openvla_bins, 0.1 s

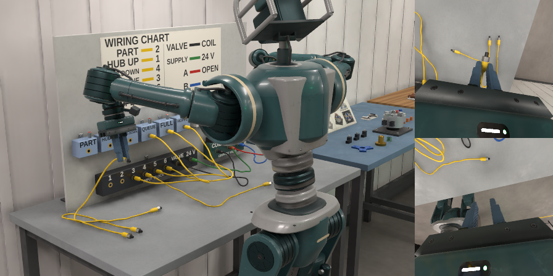R 222 -79 2008, 20 98 8, 67 -20 71, 28. L -259 59 1733, 19 98 7, -70 19 -68, 12. Base. Camera 723, -1 -97 -26

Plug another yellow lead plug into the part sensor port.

128 128 128 128 128 128 64 126 125 124 128 161 137 0 128 128 128
